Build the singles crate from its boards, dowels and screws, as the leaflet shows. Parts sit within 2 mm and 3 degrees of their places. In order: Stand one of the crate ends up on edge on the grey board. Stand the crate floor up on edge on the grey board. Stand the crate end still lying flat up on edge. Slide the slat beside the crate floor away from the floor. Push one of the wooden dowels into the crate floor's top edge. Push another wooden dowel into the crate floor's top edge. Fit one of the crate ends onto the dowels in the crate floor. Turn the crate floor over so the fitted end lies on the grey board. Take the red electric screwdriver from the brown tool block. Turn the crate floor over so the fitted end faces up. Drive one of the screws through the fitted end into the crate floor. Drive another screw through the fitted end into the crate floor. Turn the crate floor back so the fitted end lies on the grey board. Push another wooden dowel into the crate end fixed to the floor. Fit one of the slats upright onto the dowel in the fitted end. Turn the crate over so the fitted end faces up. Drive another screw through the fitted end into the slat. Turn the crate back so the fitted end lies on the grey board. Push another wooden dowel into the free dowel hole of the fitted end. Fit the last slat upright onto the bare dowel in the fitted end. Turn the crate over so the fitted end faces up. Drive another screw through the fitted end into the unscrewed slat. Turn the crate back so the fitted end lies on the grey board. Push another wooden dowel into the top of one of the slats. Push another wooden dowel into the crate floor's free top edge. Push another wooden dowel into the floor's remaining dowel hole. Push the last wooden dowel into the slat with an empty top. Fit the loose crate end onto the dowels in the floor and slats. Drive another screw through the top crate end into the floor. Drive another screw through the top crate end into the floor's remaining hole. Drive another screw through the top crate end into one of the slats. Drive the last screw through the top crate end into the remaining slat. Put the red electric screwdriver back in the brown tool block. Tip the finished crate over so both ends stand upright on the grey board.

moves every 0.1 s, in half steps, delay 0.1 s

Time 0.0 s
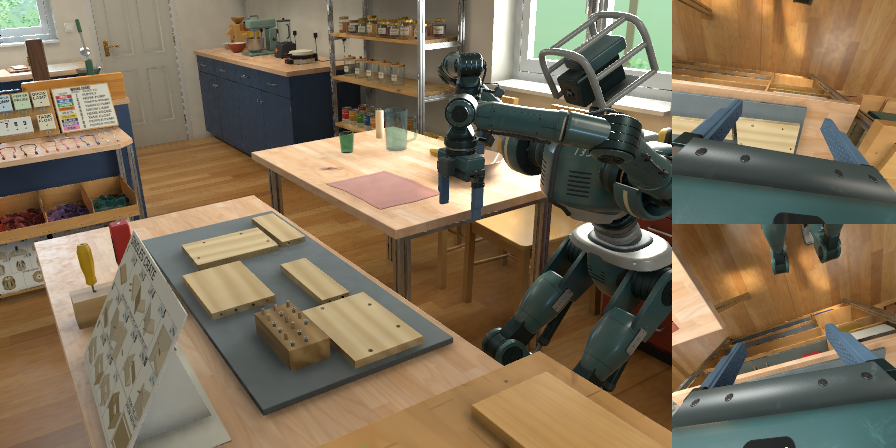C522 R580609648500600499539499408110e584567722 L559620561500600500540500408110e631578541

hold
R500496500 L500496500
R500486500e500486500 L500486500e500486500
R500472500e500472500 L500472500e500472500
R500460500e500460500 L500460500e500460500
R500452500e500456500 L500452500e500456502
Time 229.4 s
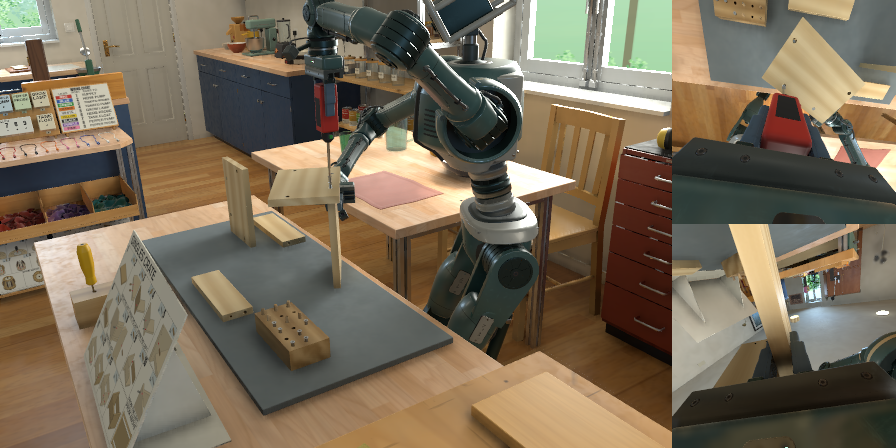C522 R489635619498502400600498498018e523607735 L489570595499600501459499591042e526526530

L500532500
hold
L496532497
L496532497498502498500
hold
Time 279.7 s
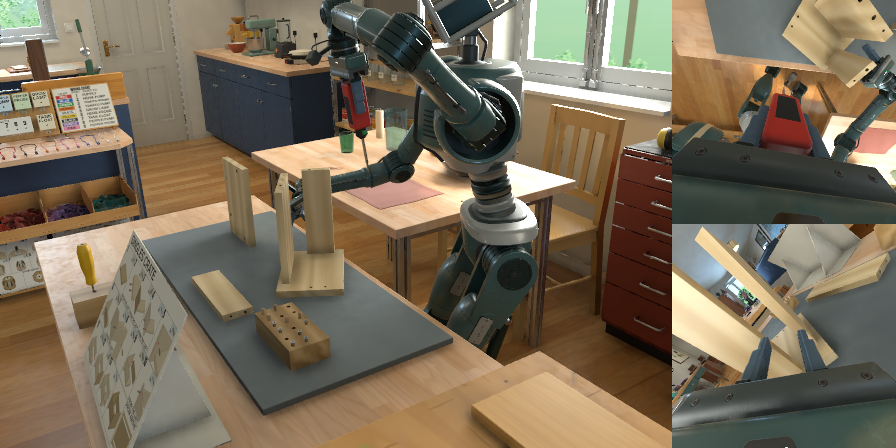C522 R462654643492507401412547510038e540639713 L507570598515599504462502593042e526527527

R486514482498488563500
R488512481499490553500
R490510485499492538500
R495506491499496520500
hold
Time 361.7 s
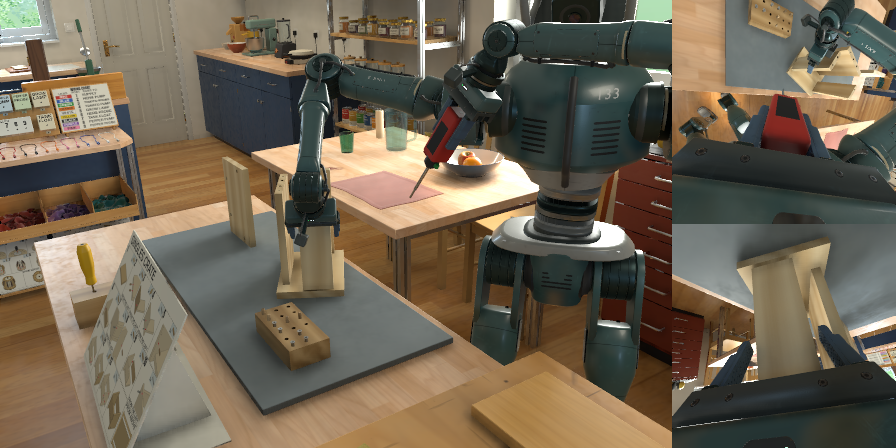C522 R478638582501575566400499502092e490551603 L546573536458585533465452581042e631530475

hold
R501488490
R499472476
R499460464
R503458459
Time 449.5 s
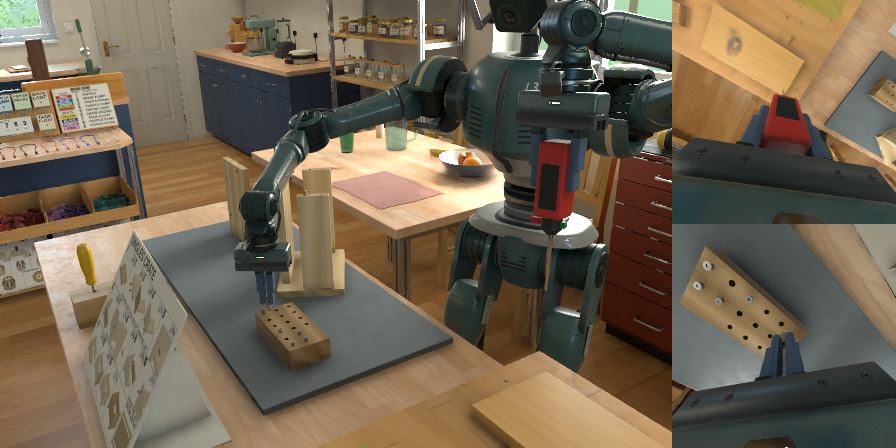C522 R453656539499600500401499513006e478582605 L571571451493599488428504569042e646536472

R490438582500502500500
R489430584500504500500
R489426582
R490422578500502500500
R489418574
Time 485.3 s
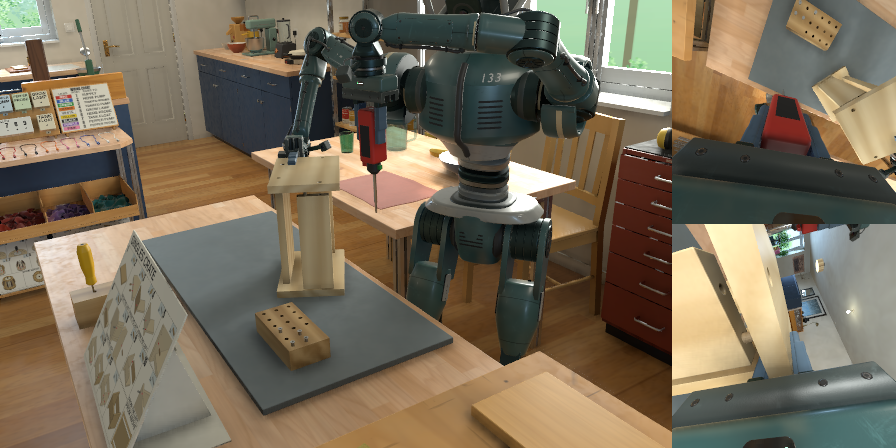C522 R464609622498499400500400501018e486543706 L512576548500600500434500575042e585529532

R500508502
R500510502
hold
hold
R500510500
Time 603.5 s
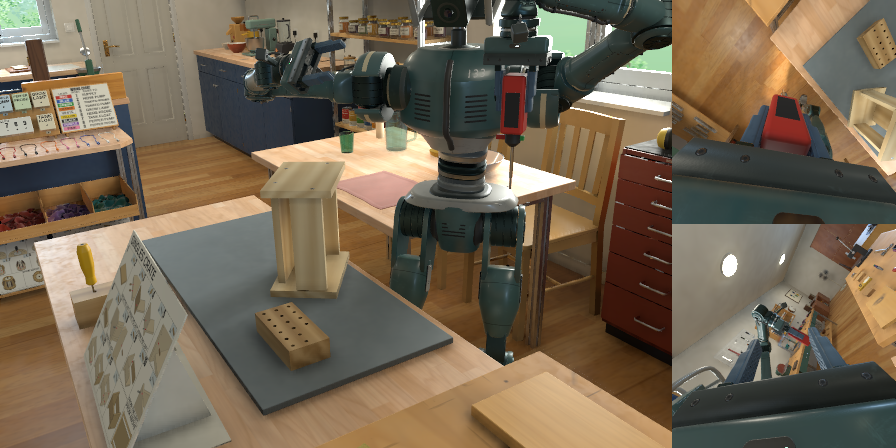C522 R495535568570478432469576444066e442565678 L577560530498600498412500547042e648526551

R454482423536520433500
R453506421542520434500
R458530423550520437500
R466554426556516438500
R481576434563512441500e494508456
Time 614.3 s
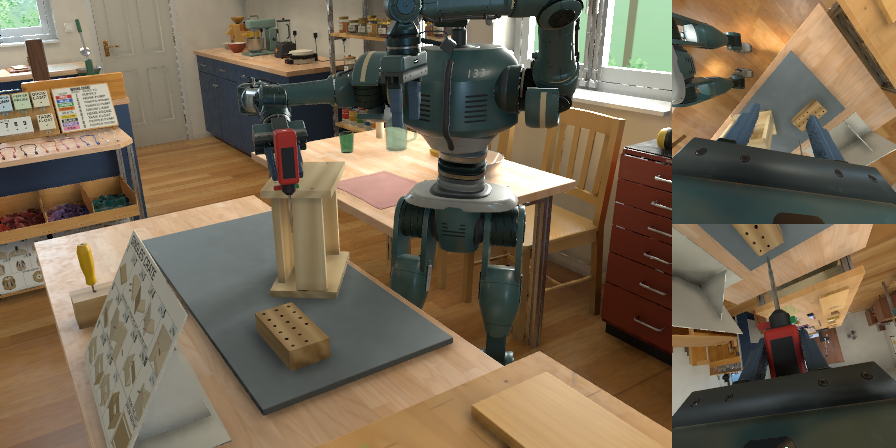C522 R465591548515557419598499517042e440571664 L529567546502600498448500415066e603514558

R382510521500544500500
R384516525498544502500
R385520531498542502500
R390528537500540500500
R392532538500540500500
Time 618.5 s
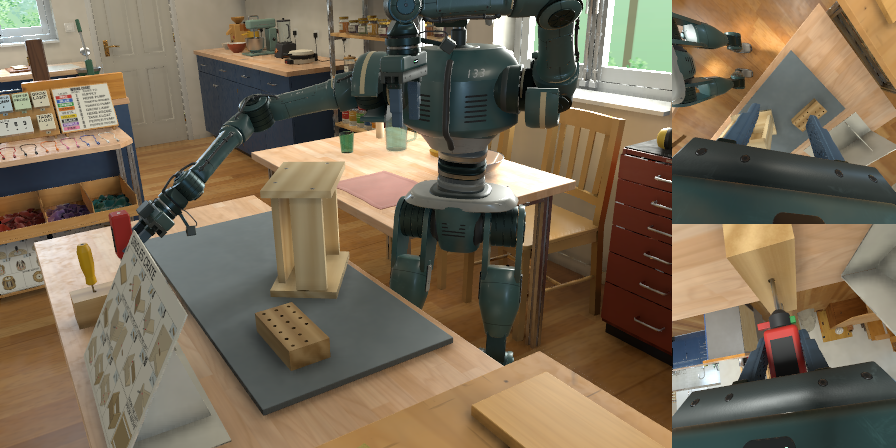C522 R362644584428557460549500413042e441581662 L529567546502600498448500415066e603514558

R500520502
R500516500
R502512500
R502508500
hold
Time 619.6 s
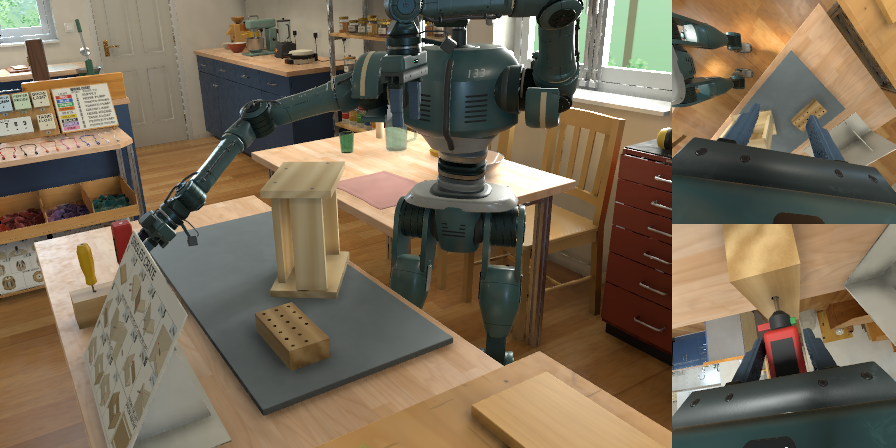C522 R362650584428557460549500413058e441585660 L529567546502600498448500415066e603514558

hold
hold
R502498502
R513488508
R526478517
R539470523
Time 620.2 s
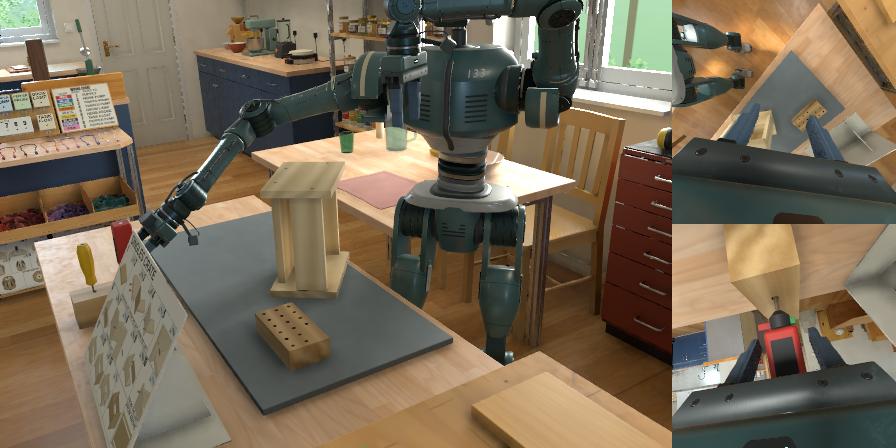C522 R363649584428557460549500413066e441584661 L529567546502600498448500415066e603514558

R546464526
R550452528
R552444530
R548444528
R541450523
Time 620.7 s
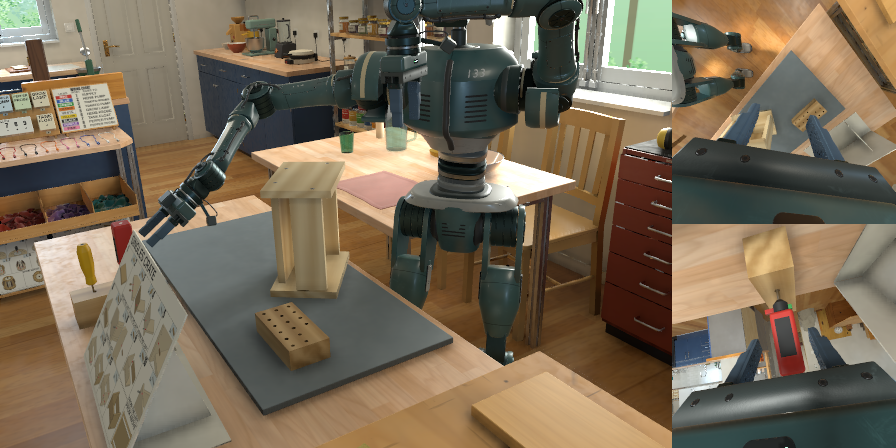C522 R376638591428556460549500413066e442573675 L529567546502600498448500415066e603514558

R524470513
hold
hold
hold
hold
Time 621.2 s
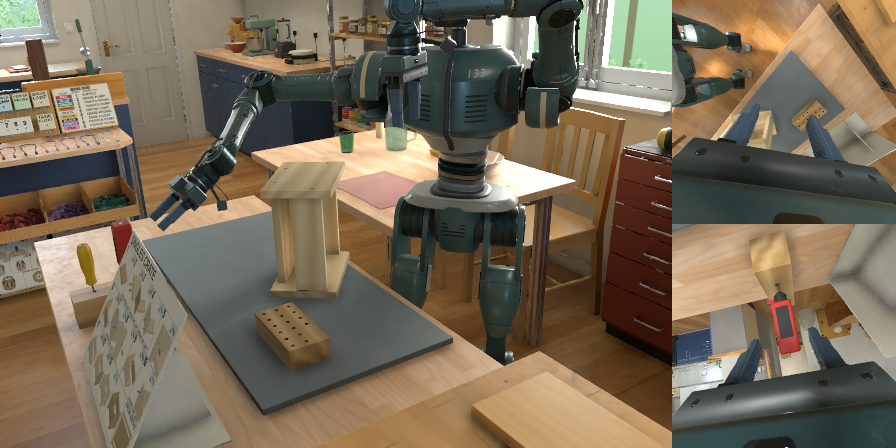C522 R381631594428557460549500413066e443568680 L529567546502600498448500415066e603514558

L500502500
L496510497502504504500
R500500500 L491522495505510509500
L487532494508516515500e514516482
L481542492509520519500e515520478
L477550493511524523500e520530469
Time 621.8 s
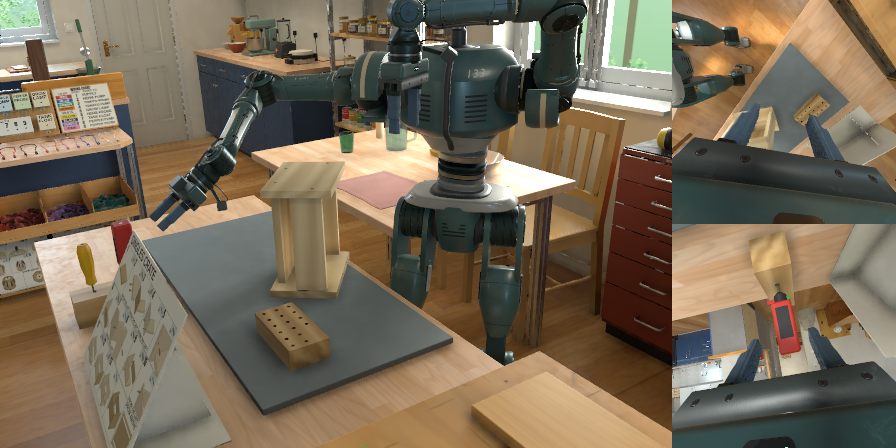C522 R381631594428557460549500413066e443568680 L528571545496600502442499418066e604516556

L473558493512528529500e525542460
L471564494511532535500e533548459
L471566498509532541500e539554459
L472566502508532545500e543562458
L472566504504530550500e547570460
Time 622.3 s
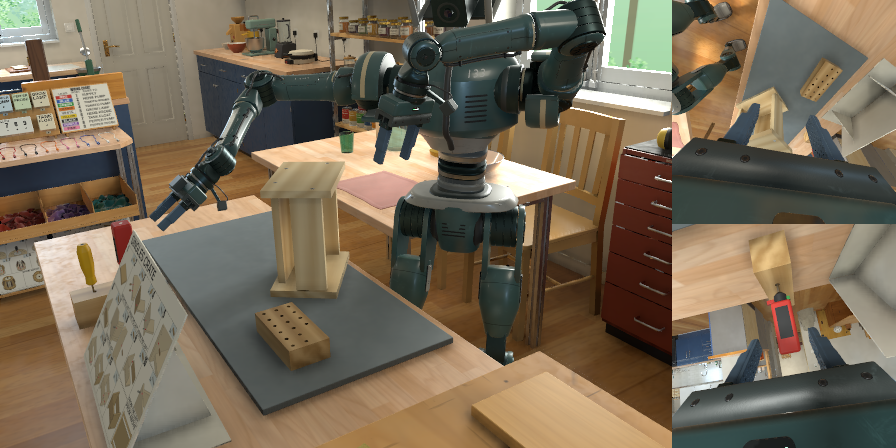C522 R381631594428557460549500413066e443568680 L521586544471594515425487435066e611527546

L474562505501526554500e552576463
L481556507498522559500e556578468
L487550508494518559500e559584474
L495544505488512560500e562584482
L500536502483504559500e563584490
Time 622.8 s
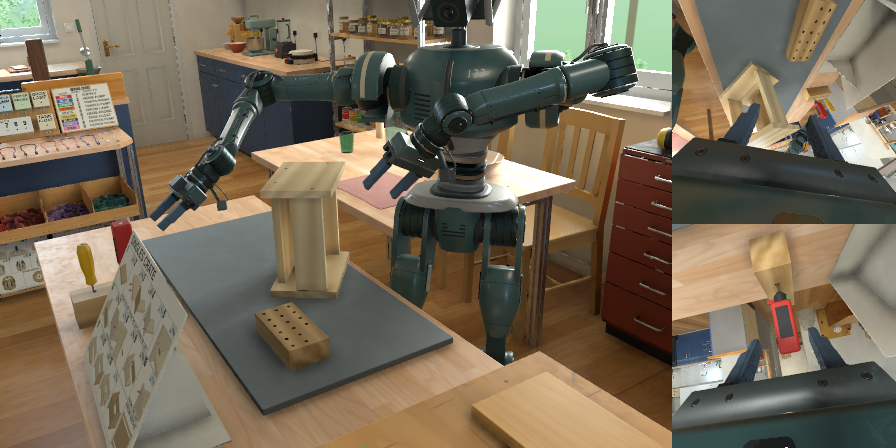C522 R381631594428557460549500413066e443568680 L515602545434570526428449453066e625548537

L510526499481496557500e568578499
L522520495477490553500e569578505
L531518490474482548500
L539512487471476542500e567568520
L549510486472472536500e562560524
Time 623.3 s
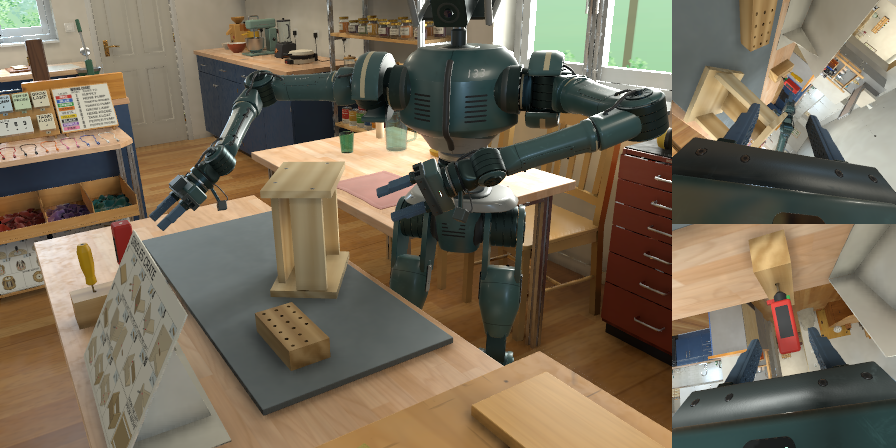C522 R381631594428557460549500413066e443568680 L519609544406533512465413465066e642568537

L554508481471470528500e560552528
L558504482473468522500e558544531
L560506482474466517500
L560504484475468511500
L557504487479470507500e540522527
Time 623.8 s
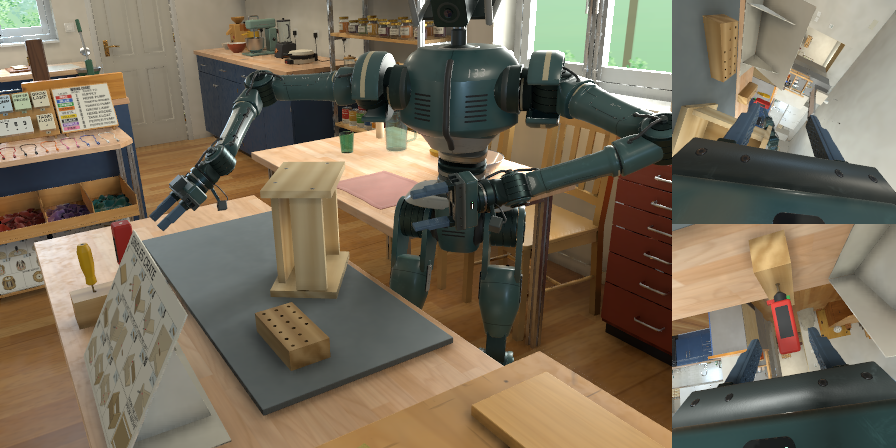C522 R381631594428557460549500413066e443568680 L533611540403508479495401484066e657581544

L553502487482472504500e534520526
L545504490486478502500e527516523
L535502491490482499500e520512518
L526500495494488499500e514506512
L514500498496492501500
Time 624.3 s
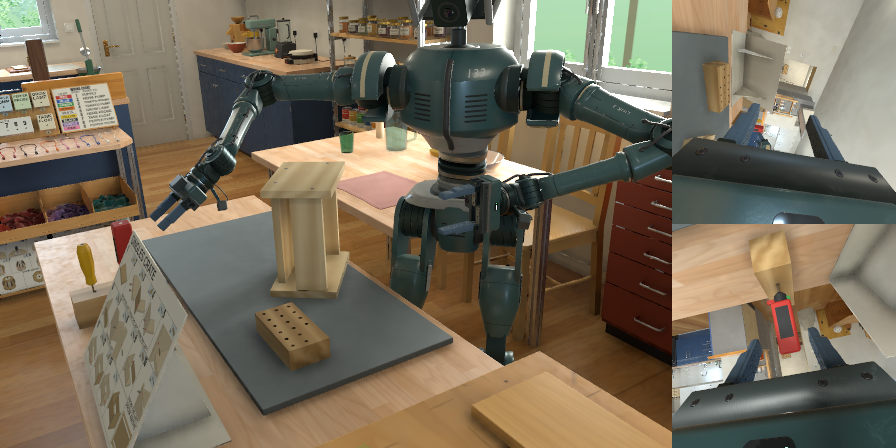C522 R381631594428557460549500413066e443568680 L547612537410501457500400498066e666586550

L506500499
hold
hold
hold
B499501495
B495504481
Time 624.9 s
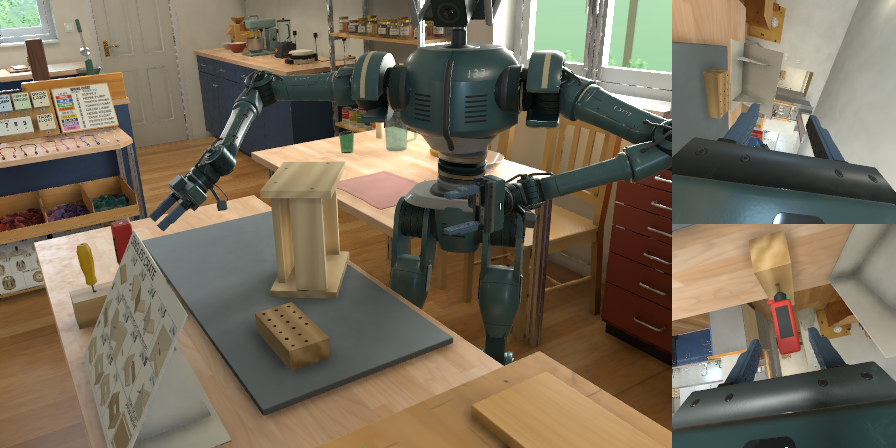C522 R381631594428557460549500413066e443568680 L549612536412500453500400500066e667586551

B491509463
B487513449
B486514443
B487513447
B490510460
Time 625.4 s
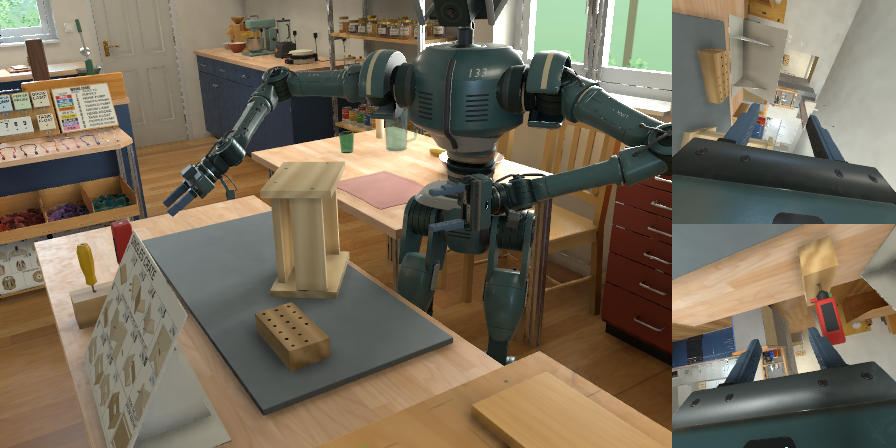C522 R382631624423557470536500407066e456568701 L540612543406500466500400500066e659586542

B494505479
B496502488
B494503479
B489507460
B484510446
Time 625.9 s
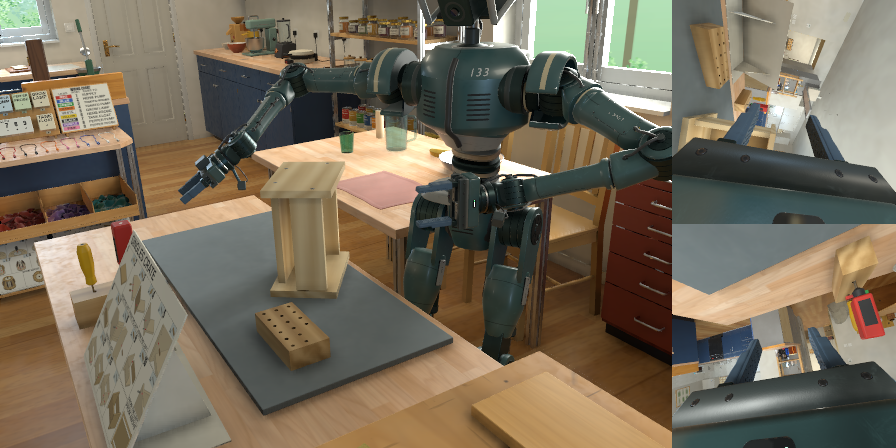C522 R386632649420557479525500403066e470568719 L533612551403500477500400500066e651586535

B483511443
B484509449
B489506463
B495503482
B496502487
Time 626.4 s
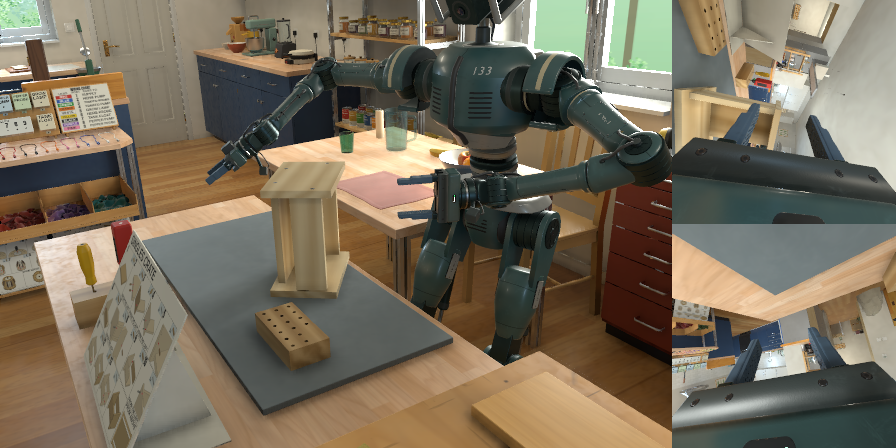C522 R397631685418557492509500400066e489568739 L526612564400500494500400500066e640586529

B492503476
B486505457
B482506445
B482507443
B484506451
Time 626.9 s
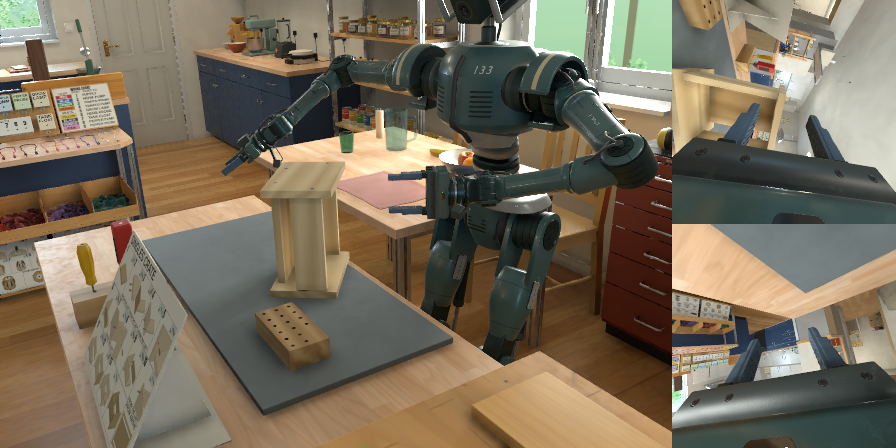C522 R407631710418557502497500400066e505568752 L521612575400500506500400500066e631586527

B489504466
B494501483
B496501486
B491501474
B485502456
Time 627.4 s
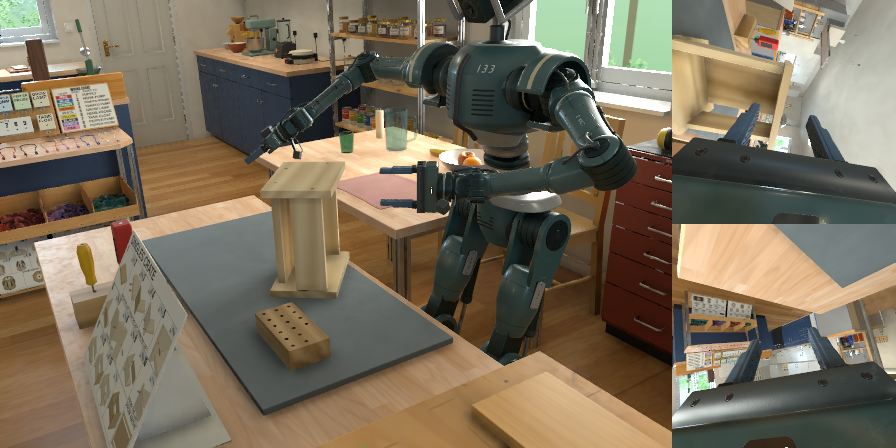C522 R421631734418557512486500401066e523568764 L518612586401500517500400500066e621586526

B480502445
B480502444
B483502453
B490502470
hold
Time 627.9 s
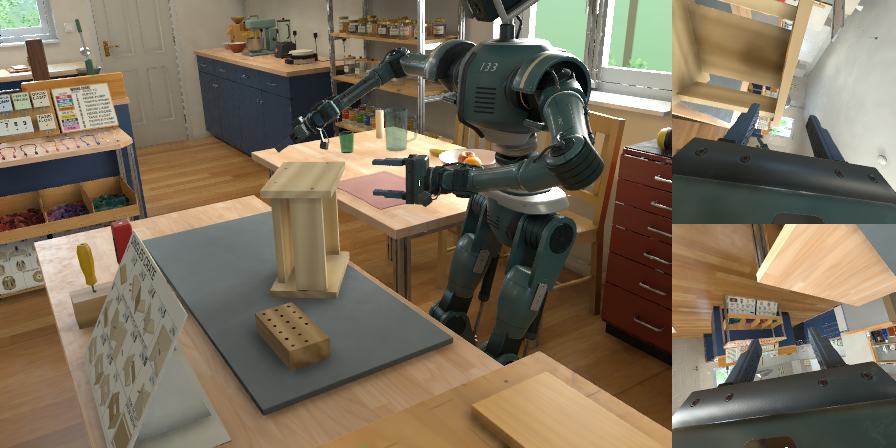C522 R446631769422557526468500405066e551568781 L515612606406500534500400500066e606586528

L498502498
hold
hold
hold
hold
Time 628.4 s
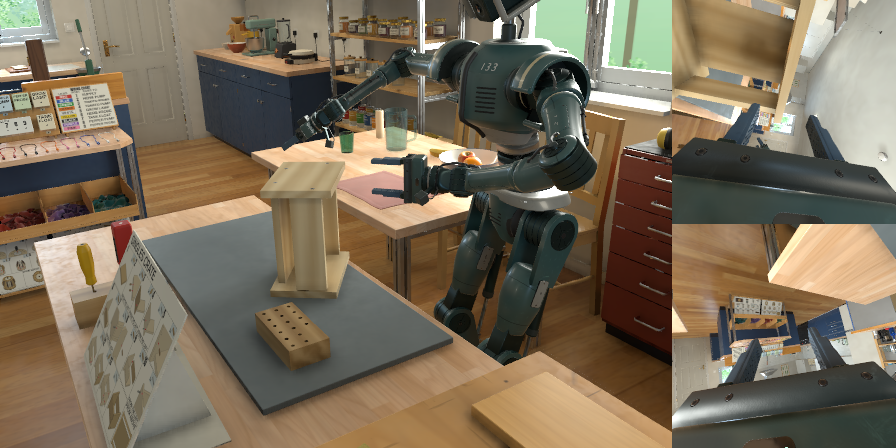C522 R449631772422557528466500406066e554568782 L515612608407500536500400500066e604586528

hold
L481500496500492500476
L459500495500484500500
L439500494500478500500
L426500491500474500500
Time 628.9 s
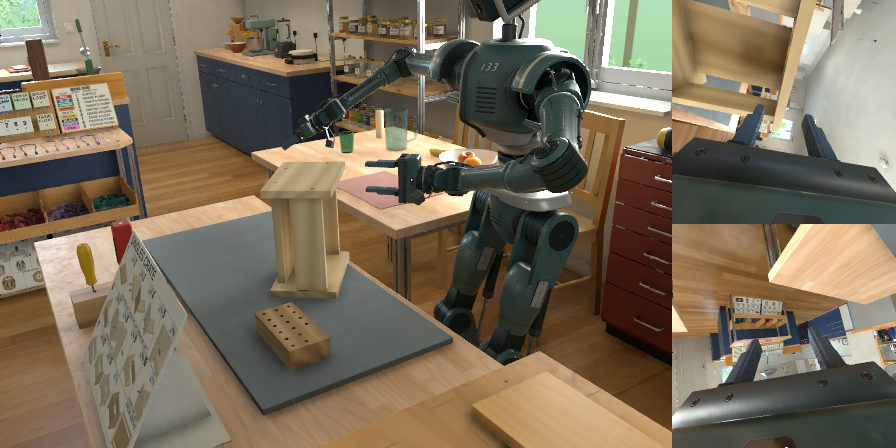C522 R449631772422557528466500406066e555568782 L509612607404500529500400500049e600587530

L423500494500478500500e431510531
L425500498500484500500e437504530
L428500503e445502529
L430500507e453502528
L435500509e457500528
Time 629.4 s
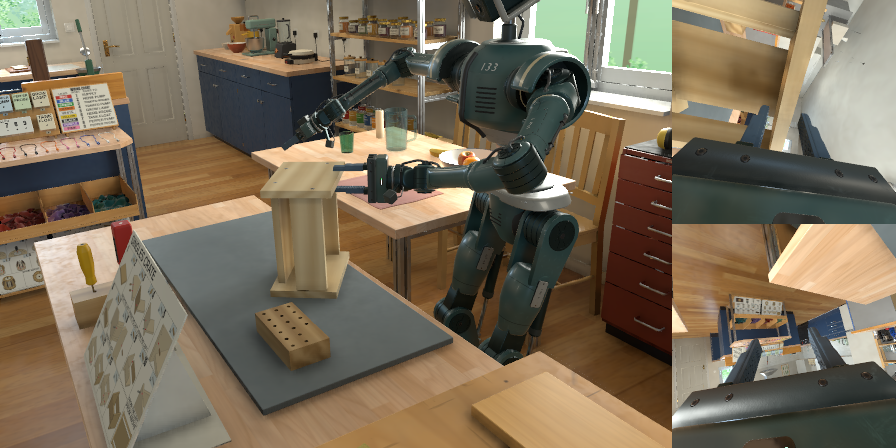C522 R449631772422557528466500406066e555568782 L488612607401500515500400500042e582590539

L441500508
L457500508
L472500504
L488500502
L496500501500498500500
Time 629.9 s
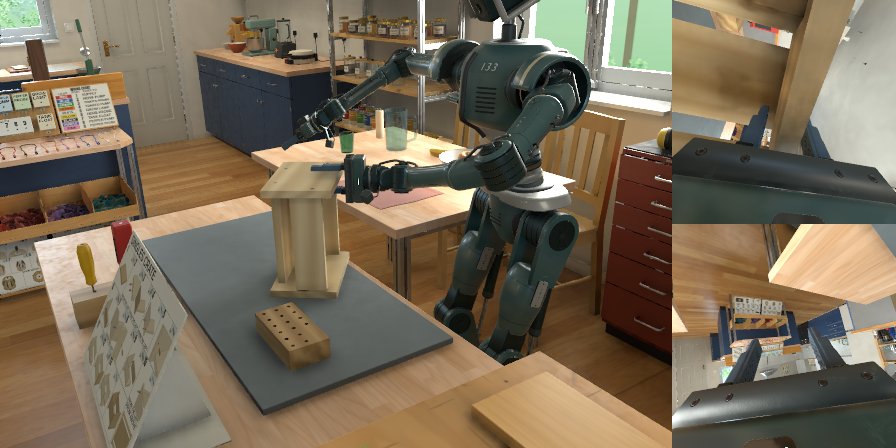C522 R449631772422557528466500406066e555568782 L477612608401500515500400500042e576590543

hold
L502500500500500500460
L502500500500500500460
L500500500500500500461
hold
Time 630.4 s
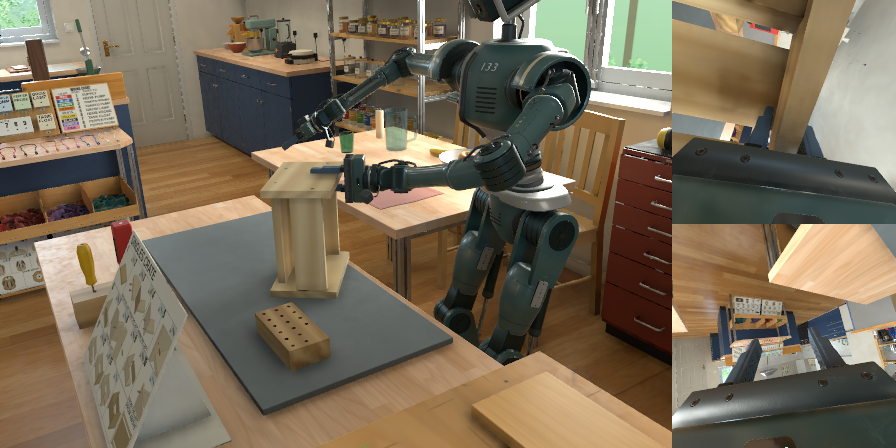C522 R449631772422557528466500406066e555568782 L478612609401500514500400500026e576590543

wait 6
L500500498
hold
hold
L500490498
L500480498
L500464498
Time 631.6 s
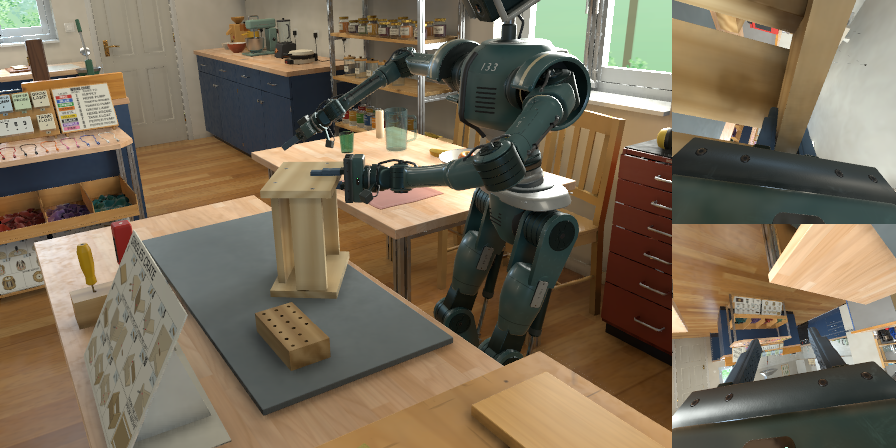C522 R449631772422557528466500406066e555568782 L477612609401500515500400500018e576590543

L500448500
L500442502
L499438504
L498456502e498494500
Le498496500
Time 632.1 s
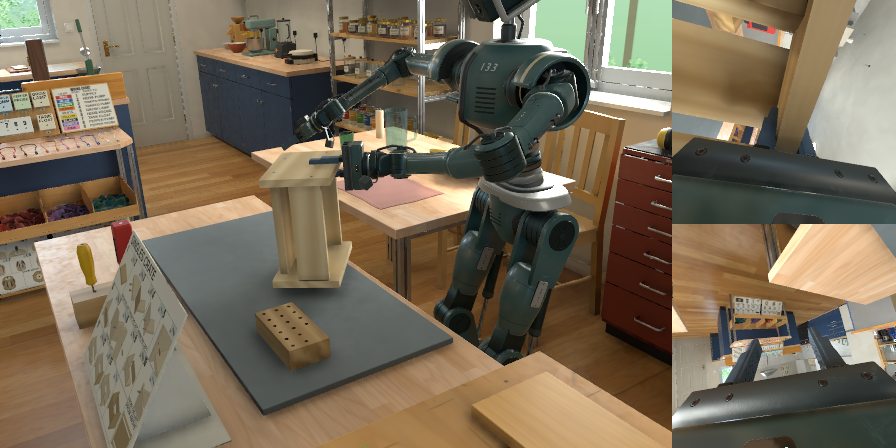C522 R448631772422557528466500406066e555568782 L477604608401503515497400500018e576585541

L502488502
L500486502501500510500
hold
L502486502501500510500
hold
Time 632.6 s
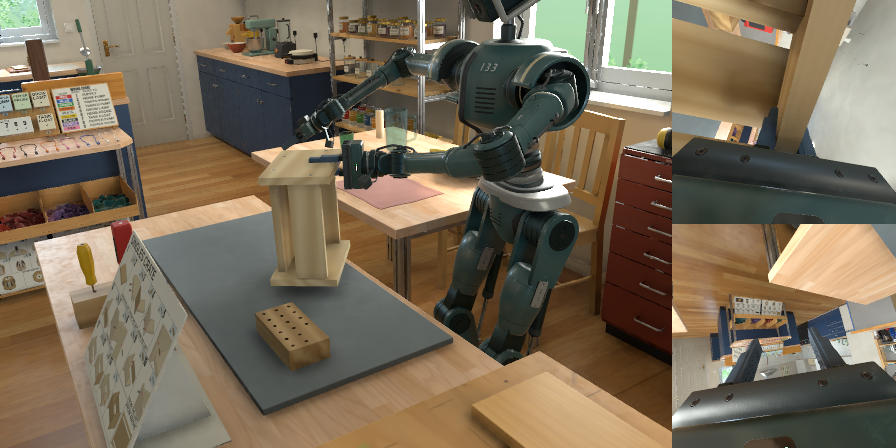C522 R448631772422557528466500406066e555568782 L477604608401502515498400500018e575585542

hold
L500486500501500510500
hold
L502484504499504508500
L505482507498512502500
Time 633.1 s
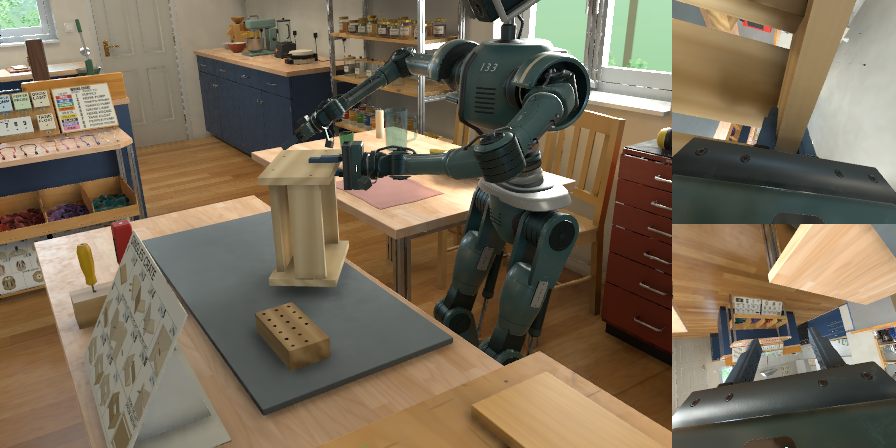C522 R448631772422557528466500406066e555568782 L477604608401501515499400500018e575585542

L506478513498522500500
L504476516498528500500
L504476518496532501500
L506478515496534497500
L508478515493534495500
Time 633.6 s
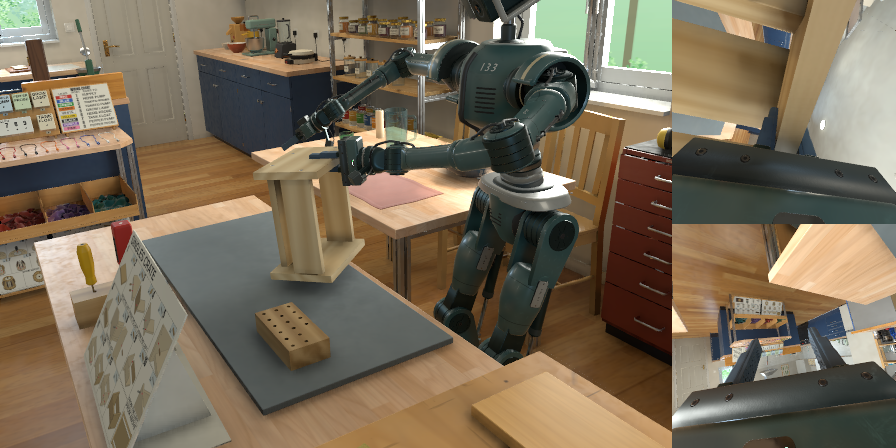C522 R448631772422557528466500406066e555568782 L478602612409509540492400504018e579579538

L508476515493530495500
L506474517494530497500
L507476519494532497500
L508480517491534495500
L510482515491532495500
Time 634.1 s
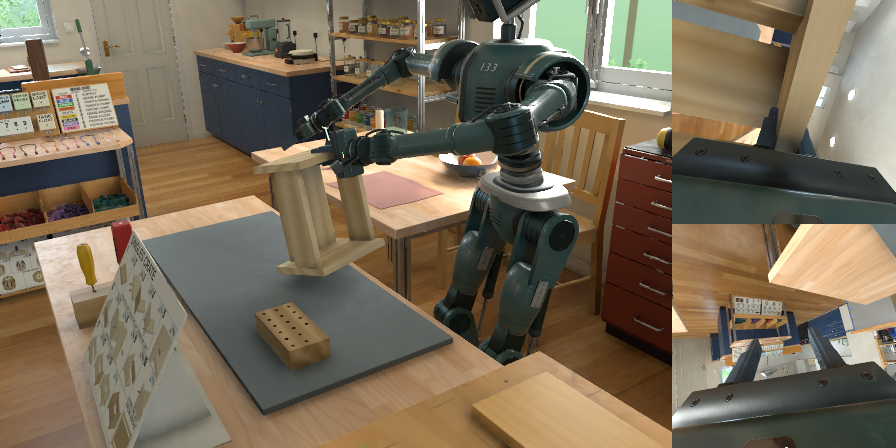C522 R449631772422557528466500406066e555568782 L480601616428524565484403517018e579571536

L510482515491532495500
L510484515489532495500
L508486513487530496500
L507486511488530498500
L509490511488532498500e467474526
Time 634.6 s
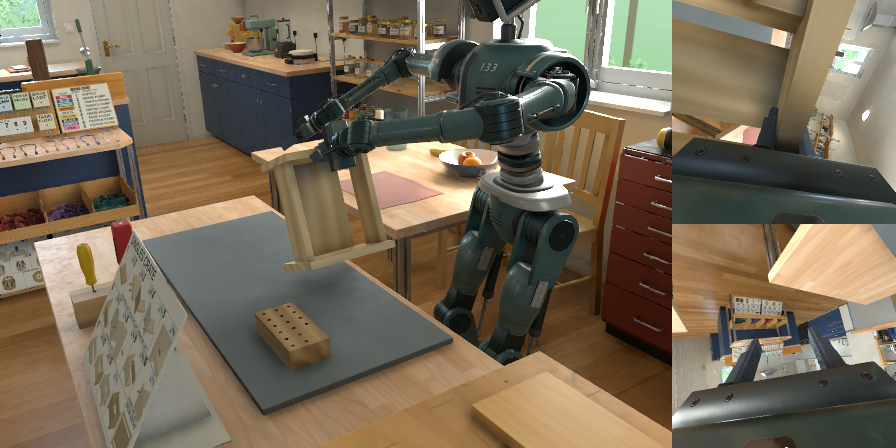C522 R449631772422557528466500406066e555568782 L483600620455539580483408535018e574566540

Re498498500 L509490511485532496500e462474535
Re500500502 L509492511481530496500e460478537
Re500502500 L511496509480530499500e461484539
Re498500500 L511496507480530501500e461486543
L511498507480530501500
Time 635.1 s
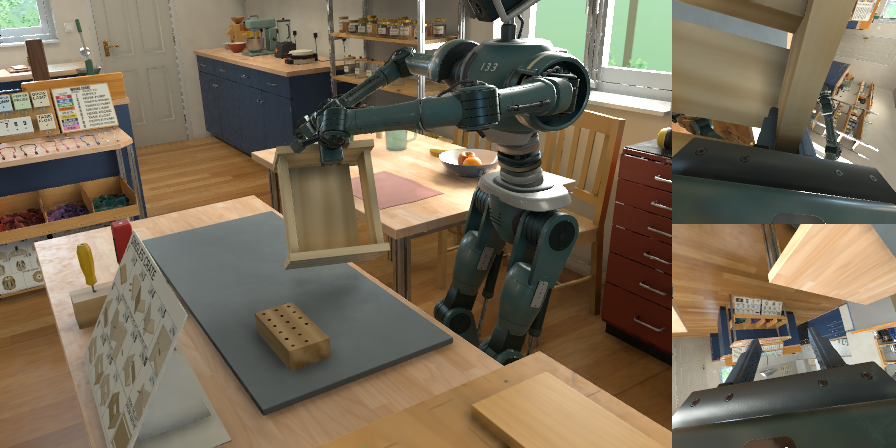C522 R449631772422557528466500406066e555568782 L485602623484554583493416553018e565561549

L509500507478530501500
L509504507476530501500
L507506505474530503500
L508508503474530503500
L506510503474530505500
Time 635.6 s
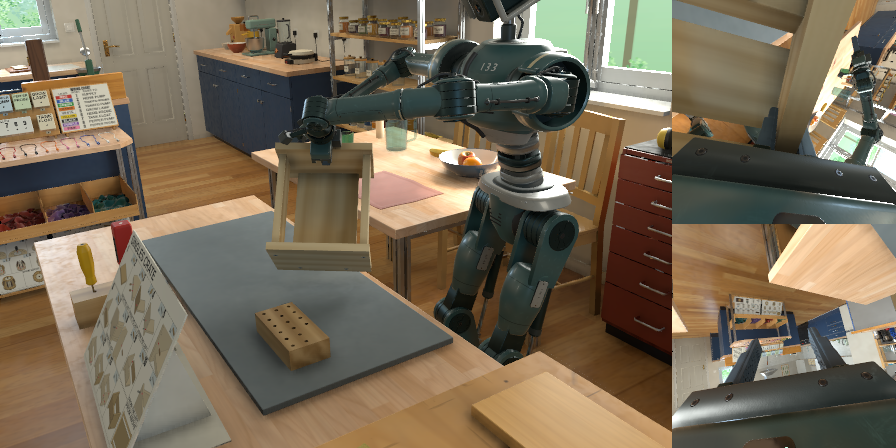C522 R449631772422557528466500406066e555568782 L487605625507569572511427568018e556559560

L506514501473528508500
L504516501471528510500
L504518501471530512500
L504520501469530512500
L502524500470528514500
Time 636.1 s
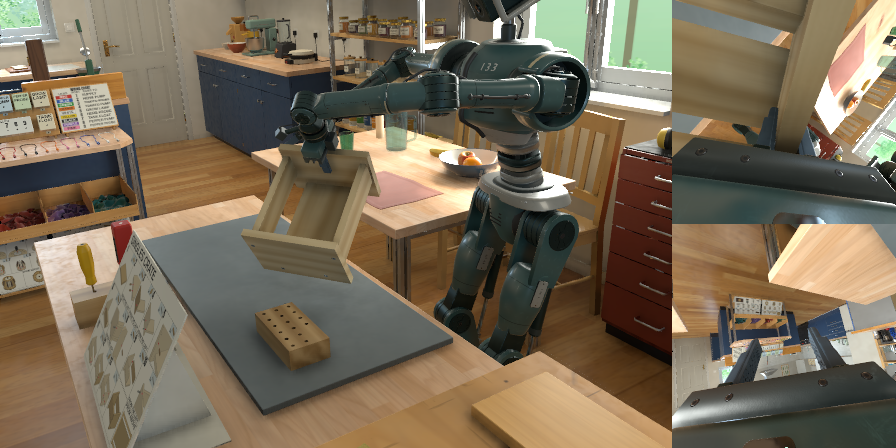C522 R449631772422557528466500406066e555568782 L489612626521582554535443574018e550558573

L502526500470526516500
L500528500468528518500
L498530502468528520500
L496532501469528522500
L496536501471528524500
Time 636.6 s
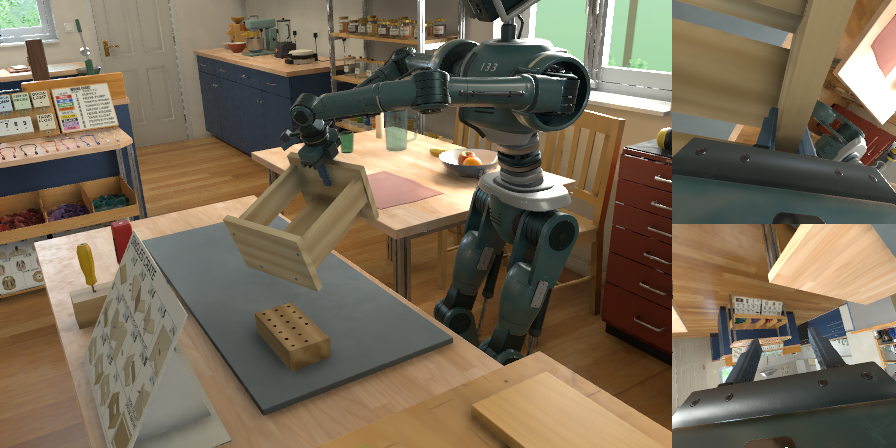C522 R448631772422557528466500406066e554568782 L489622627522593530560463571018e547558582

L496540501471528528500
Re500498500 L496544502474526530500e497494521
Re500500500 L494550503476526529500e497496521
L494548501478522529500
L494536501482518529500
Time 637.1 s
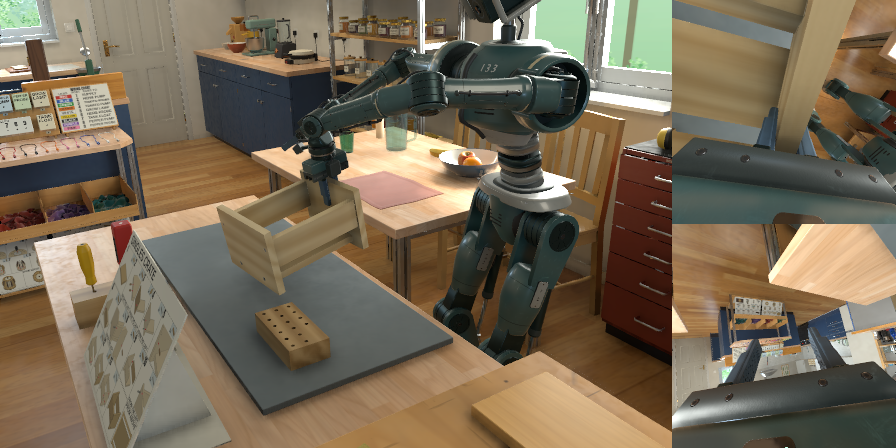C522 R449632772423557528466500406066e555568782 L489638628510599509581486556018e545560586

L494518497485510524500
L494500499488504518500
L494490499490500513500
L494486499e500478512
Le499478508
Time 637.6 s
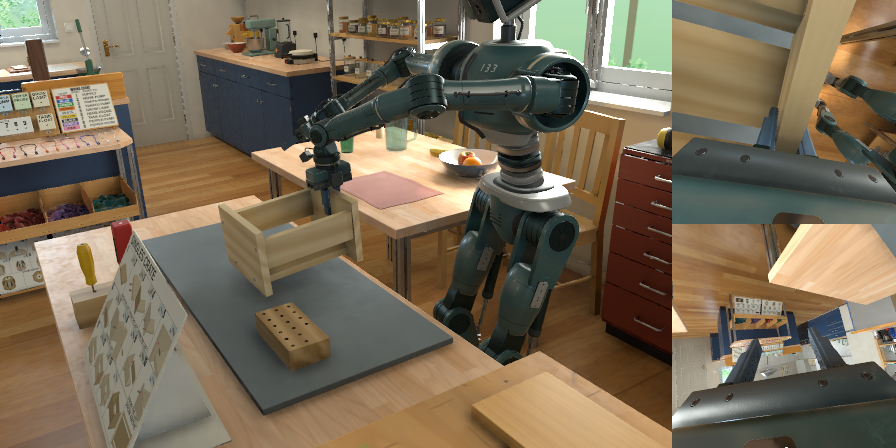C522 R448631772422557528466500406066e555568782 L489643628505600505586493551018e545561586

hold
hold
L494492499490500515500
L492504497486500520500
L489514495485500524500
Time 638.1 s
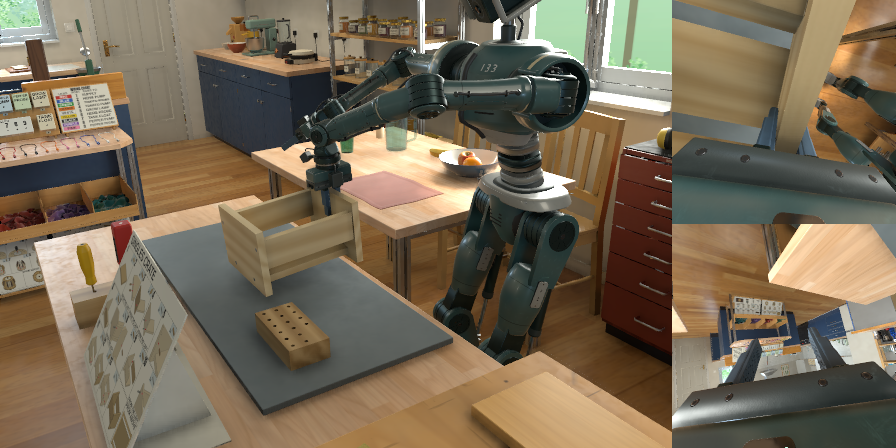C522 R448631772422557528466500406066e555568782 L489644628504600504586495551018e545561586

L489520495483500524500
L492522497485500522500
L494524499486500520500
L494520499
L492516497
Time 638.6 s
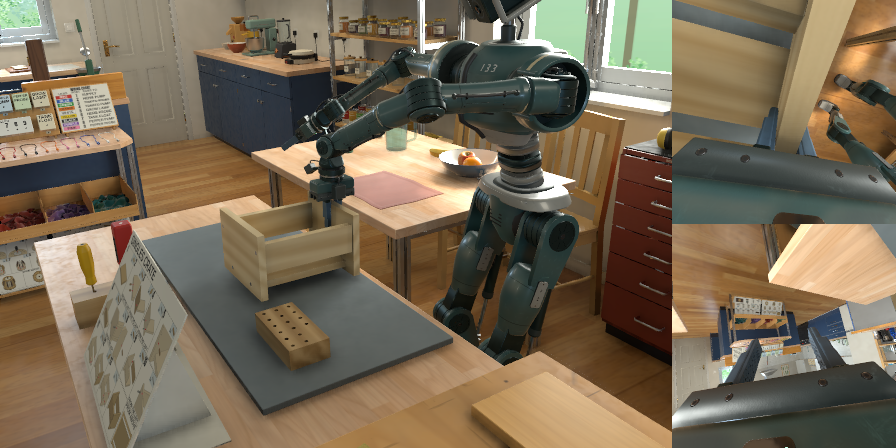C522 R448631772422557528466500406066e555568782 L489654628496600499586504551018e545564588

L494510497
L494510499
hold
hold
L494508499
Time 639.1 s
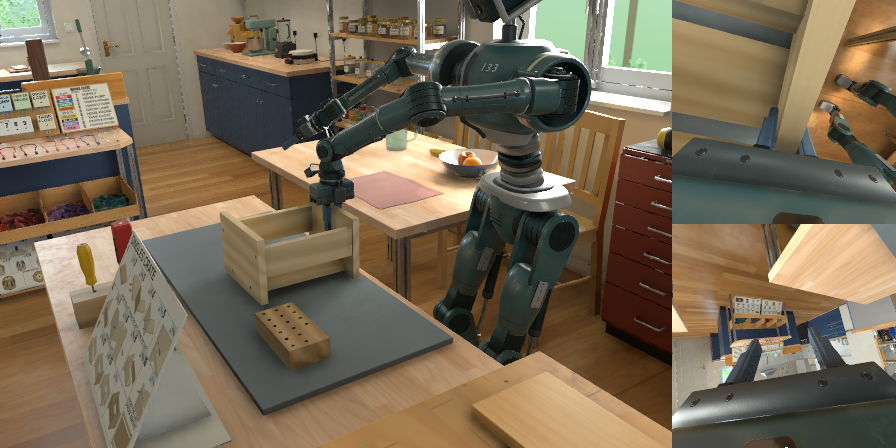C522 R449631772422557528466500406066e554568782 L488655628496600499586504551018e545566589

hold
hold
hold
L494508499492500513500
L496508499493500509500
L498506500495500505500
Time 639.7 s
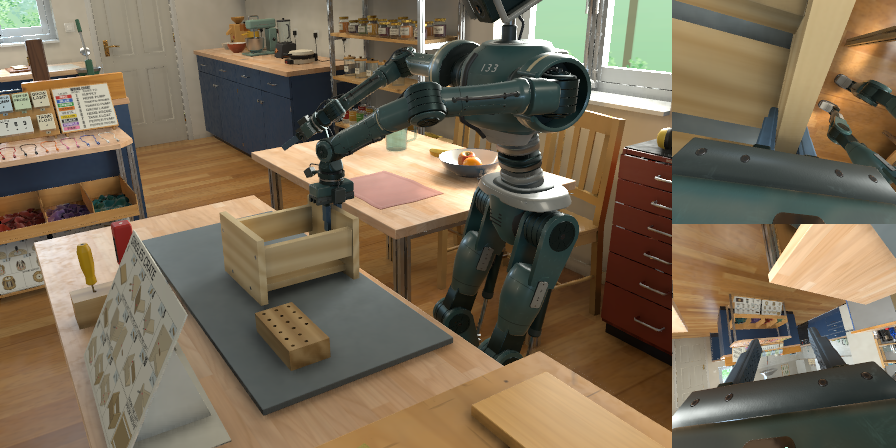C522 R449631772422557528466500406066e554568782 L488655628497600499586503551018e545566589

L500508502496500502500
L502508504496500502500
hold
hold
hold
L504508503497500504500
